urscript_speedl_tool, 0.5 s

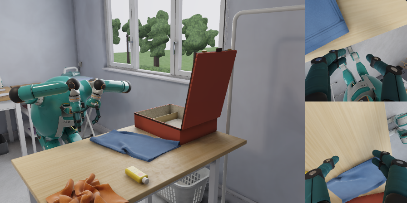R -416 476 1326, 5 100 -1, -35 3 94, 81, tips 0 -51 145, 12 47 146, -12 47 147. L -407 501 1509, -33 94 -9, -86 -35 -37, 49, tips 0 33 145, 12 -32 147, -12 -32 147. Base. Camera 624, 0 25 97, 100 1 0

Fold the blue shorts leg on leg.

speedl(in_tool([-0.010, 0.014, 0.004, 0.05, 0.10, -0.57]), a=5) # right
rq_move(144) # right
set_thumb([0.000, 0.024, 0.000]) # right
set_index([0.000, -0.017, 0.000]) # right
set_middle([0.000, -0.017, 0.000]) # right
speedl(in_tool([-0.010, -0.045, -0.017, 0.19, 0.23, -0.17]), a=5) # left
rq_move(155) # left
set_thumb([0.000, 0.000, 0.000]) # left
set_index([0.000, 0.000, 0.000]) # left
set_middle([0.000, 0.000, 0.000]) # left
set_base([0.000, 0.000, 0.000])
